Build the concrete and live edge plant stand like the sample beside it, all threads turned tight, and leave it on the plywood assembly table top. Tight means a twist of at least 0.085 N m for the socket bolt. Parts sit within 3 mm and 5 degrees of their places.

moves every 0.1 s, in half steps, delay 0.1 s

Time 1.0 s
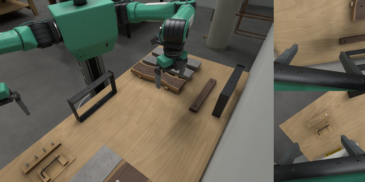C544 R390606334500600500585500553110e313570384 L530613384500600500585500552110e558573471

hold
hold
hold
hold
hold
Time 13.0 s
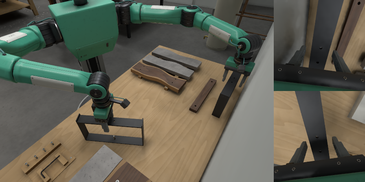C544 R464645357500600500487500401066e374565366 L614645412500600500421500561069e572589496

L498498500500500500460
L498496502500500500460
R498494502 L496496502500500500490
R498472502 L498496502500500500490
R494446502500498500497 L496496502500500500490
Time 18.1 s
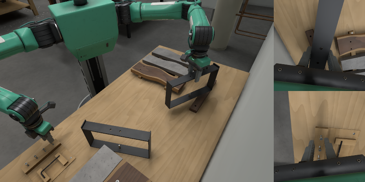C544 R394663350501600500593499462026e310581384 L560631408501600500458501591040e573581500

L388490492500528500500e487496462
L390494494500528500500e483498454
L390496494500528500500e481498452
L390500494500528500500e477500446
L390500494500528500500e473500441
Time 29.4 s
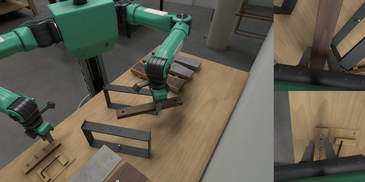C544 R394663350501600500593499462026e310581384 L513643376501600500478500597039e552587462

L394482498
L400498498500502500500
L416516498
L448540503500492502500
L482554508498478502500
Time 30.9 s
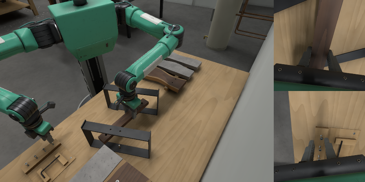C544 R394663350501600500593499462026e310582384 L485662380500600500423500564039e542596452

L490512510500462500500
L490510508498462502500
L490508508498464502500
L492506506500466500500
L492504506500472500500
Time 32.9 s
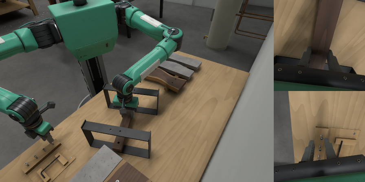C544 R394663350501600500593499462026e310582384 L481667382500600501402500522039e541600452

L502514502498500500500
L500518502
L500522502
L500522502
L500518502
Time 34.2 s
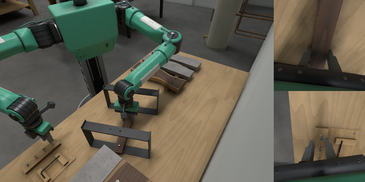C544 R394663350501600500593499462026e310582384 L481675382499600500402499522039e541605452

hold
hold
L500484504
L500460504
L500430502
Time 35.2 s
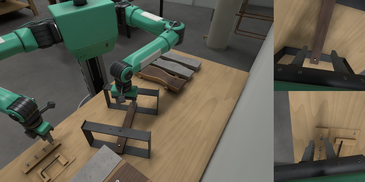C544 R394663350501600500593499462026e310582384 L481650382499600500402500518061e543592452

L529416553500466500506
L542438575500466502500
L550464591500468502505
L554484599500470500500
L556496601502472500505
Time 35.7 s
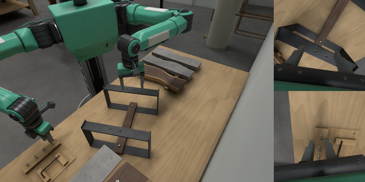C544 R394663350501600500593499462026e310582384 L491631399499600499401499488078e554583464

L554500599502474500500e556500587
L554502599502474500505e552496593
L556502601502474500500
L556502601502474500504
L556504599502474500500
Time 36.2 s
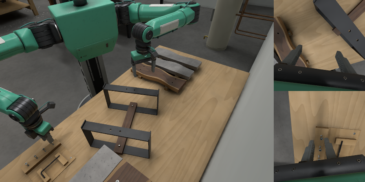C544 R394663350501600500593499462026e310582384 L505631425500600499407499464092e569582489

L556510599502474500503
L556514601502472500500
L554520599500472500500
L554526597500474500500
L552532595502474500503e503516630
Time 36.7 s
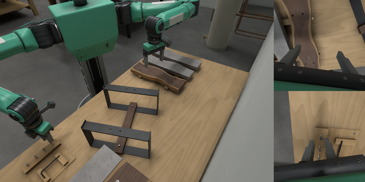C544 R394663350501600500593499462026e310582384 L519634450500600499418499442095e577585520

L552538595502474502500e491514634
L550542591500474500500
L550544591500474500500
L548544589500474500500
L548544589502474500500
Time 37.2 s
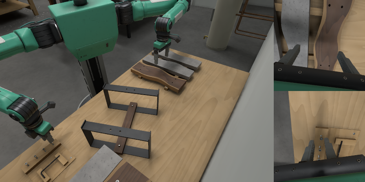C544 R394663350501600500593499462026e310582384 L533645474499600499435499424098e574590556

L544548581502476500500
L537552565500480500500
L523554540500488498500
L510552520
L502538506
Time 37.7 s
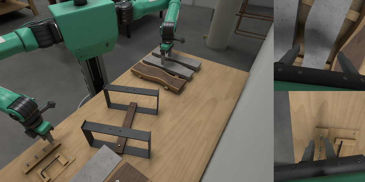C544 R394662350501600500593499462026e310582384 L542659491500600500448500414098e563591580

L500516502500500500500
L498502502
hold
L498498500
hold
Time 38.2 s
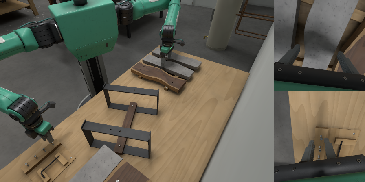C544 R394663350501600500593499462026e310582384 L542663491500600500448500414098e563591580

hold
L498500498
hold
hold
hold
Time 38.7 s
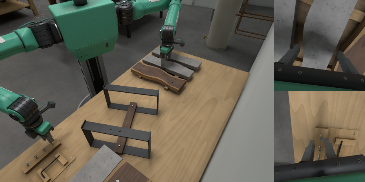C544 R394663350501600500593499462026e310582384 L542663490500600500448500414098e563591579

L498518502
L498536504500498500500
L498544504
L498538502500500498500
L498522502
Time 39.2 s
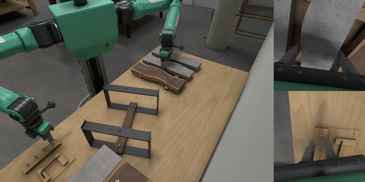C544 R394663350501600500593499462026e310582384 L542669491499600500449500414098e564591578

L500506502
hold
L500498502500500500460
L498500500500500500460
L498500500500500500460
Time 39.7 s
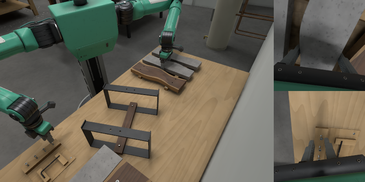C544 R394663350501600500593499462026e310582384 L542672491500600500449500414088e565592577

L500500500500500500490
L500498500500500500490
L500490500500500500490
L500478500
L498460500
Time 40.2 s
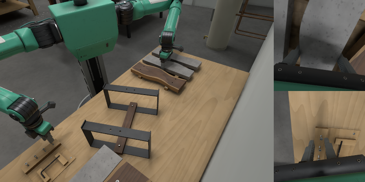C544 R394663350501600500593499462026e310582384 L542672491500600500449500414088e565592577

L498444500
L498430500
L498436500
L498458500
hold
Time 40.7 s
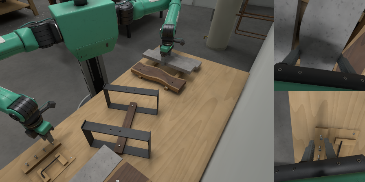C544 R394662350501600500593499462026e310582384 L542661491499600501449500414088e563591580

hold
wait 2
L498488500498500498500
L492482492498502498500
L482472480498506498500
L469462463498512498500
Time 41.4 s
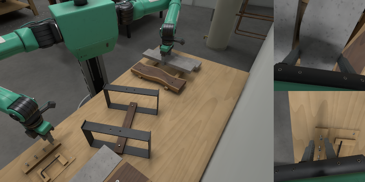C544 R394662350501600500593499462026e310582384 L542660490500600501449500414088e563591579

L459452449498516498500
L451446439498520498500e544498407
L447442435498522498500e540492395
L445440433498522498500e536488389
L445440433498522500500e526488387
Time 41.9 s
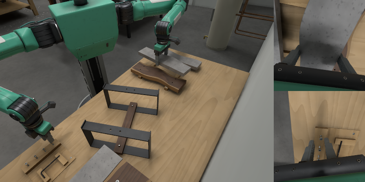C544 R394663350501600500593499462026e310582384 L532650477500600501436500423088e572591560

L445440431498522500500e522484382
L445440431498522498500e516476382
L445440433498522498500e506470382
L445438431496522498500e500470388
L445442433496522500500e492474392
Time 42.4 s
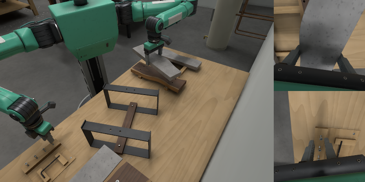C544 R394663350501600500593499462026e310582384 L518637459500600501422501437088e577586529

L445444431496522500500e484470392
L443448429498522500500e478470392
L443454429498522498500e472474393
L441460427496522498500e466476397
L440468425496522500500e462482401
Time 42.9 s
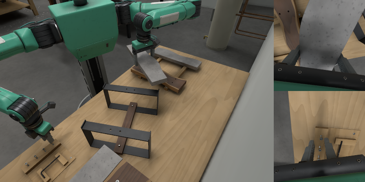C544 R394663350501600500593499462026e310582384 L503626440500600502411500455088e573580500

L440476423496522500500e458488405
L442484423498520500500e454492409
L440490423498520500500e452494415
L440494425496520500500e446494419
L442496425496522500500e446500425
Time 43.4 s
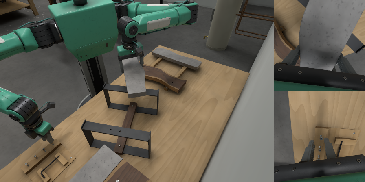C544 R394663350501600500593499462026e310582384 L487623419500600502403500474088e561577474

L442496423496522500500e441504427
L444498425496520500500e437502431
L442498425496520500500e433498435
L444496425496520500500e429502437
L442494423496520500500e427504440
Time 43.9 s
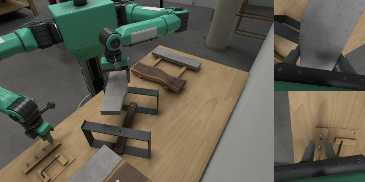C544 R394663349501600500593499462026e310582384 L471625399500600502400500495088e544578455

L447502429496518500500e431504449
L459516443496514500500e445514461
L475524463496510500500e465518475
L490528484e482516488
L500520496e498514498
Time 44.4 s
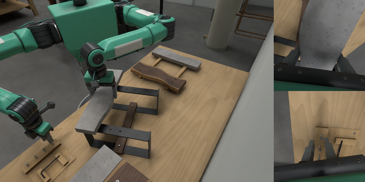C544 R394663349501600500593499462026e310582384 L458631382500600501401500511088e528581442

Le500506500
hold
hold
L502486502498500502500
L502488504
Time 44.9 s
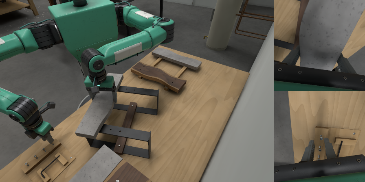C544 R394663350501600500593499462026e310582384 L458635381500600501401500511088e528583442

L502494504
L500502506498500502500
L498506506
L498502506498500502500
L496498504
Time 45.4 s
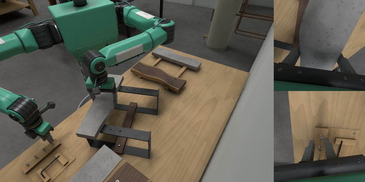C544 R394663350501600500593499462026e310582384 L458638381499600501401499511088e529585442

L498494504
L500492504
L500492502
L500492502
hold
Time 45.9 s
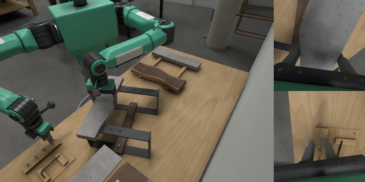C544 R394663350501600500593499462026e310582384 L458640382499600501401499511088e529586442

hold
L500502504500500502518
hold
hold
hold
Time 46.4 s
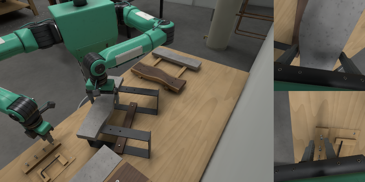C544 R394663350501600500593499462026e310582384 L457640382499600500401499511106e528586442

L502486502
L500460502
L512440512500506500500
L533434527500516500500
L561448543500524500497
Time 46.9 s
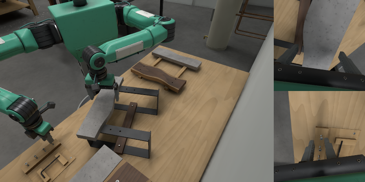C544 R394663350501600500593499462026e310582384 L459632383499600501401498514106e529583443

L579474554500532500500
L587494562500538500500
L589500562500540500500
L589500564500540498500
L589500566500540498500e568504575
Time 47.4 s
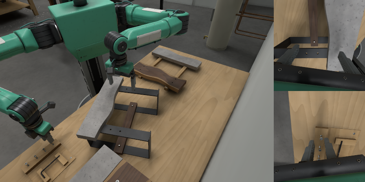C544 R394663350501600500593499462026e310582384 L480627397498600500410499544103e547581457

L585502568500540500497e562506577
L581504570502538500500e560508583
L575510574502538500500
L570512575500540500500
L566514581500540500500
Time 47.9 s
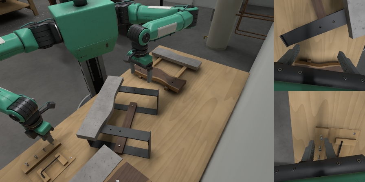C544 R394663350501600500593499462026e310582384 L501629415499600500432499573100e564583479

L564518585500540498500
L560520587500538498500
L556520589500538500497
L556522591502540500500
L554522589500538500500e518510614
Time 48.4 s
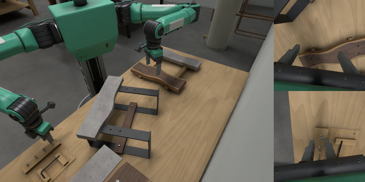C544 R394663350501600500593499462026e310582384 L517634437499600500462500593097e575588506

L554524589500538500500e510506616
L556524591500540500500
L554524591500540500500
L554522589500540498500
L554522589502540498500
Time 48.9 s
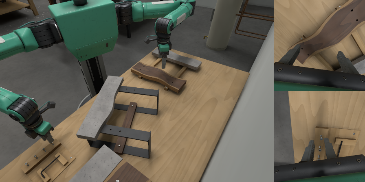C544 R394663350501600500593499462026e310582384 L532641461499600499497501600097e577591539

L554522589502538500500
L554522589500538500497
L556524591500540500500
L554524589500540500500
L554522589500540498500
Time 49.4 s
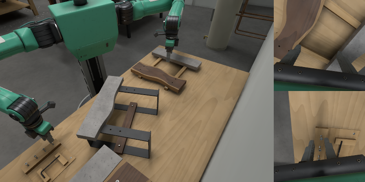C544 R394663350501600500593499462026e310582384 L547647484499600500533501595094e567591572

L556522589500540498500
L554522589500540500500e436488585
L550528583500536500500e441492571
L541538571500530498500e453494549
L527546549502522498500
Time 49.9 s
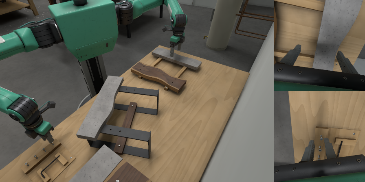C544 R394662350501600500593499462026e310582384 L561654506499600499563501578094e550587596

L514548522502512500500
L504538506500504500500
hold
L498502502
hold
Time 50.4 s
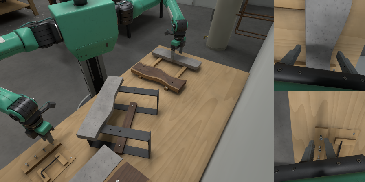C544 R394663350501600500593499462026e310582383 L563663511499600500569501573094e548586599

hold
L498516500
L496536500500500498500
L498542502
L498538502
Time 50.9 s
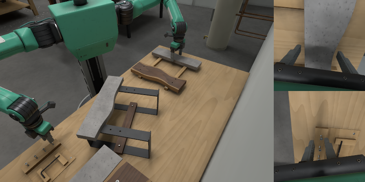C544 R394663350501600500593499462026e310582383 L563667511499600500568500573094e548586598

L498522502
L498506502
hold
L500498500500500500460
L500498500500500500460
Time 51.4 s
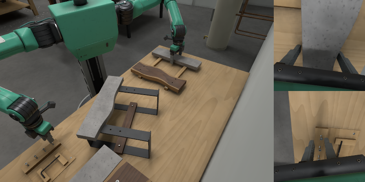C544 R394663350501600500593499462026e310582383 L563672511500600500568500573094e550585597

L498498502500500500460
L498498502
hold
L500498500500500500460
L500498500500500500460
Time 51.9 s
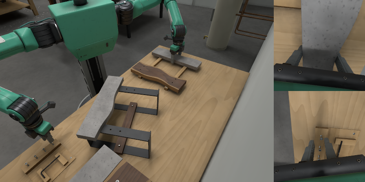C544 R394663350501600500593499462026e310582383 L563672511500600500568500573077e550585597

L500498500500500500490
L500498502500500500490
L500490502500500500490
L500478502
L500460500
L496442500e490506510
L496428500
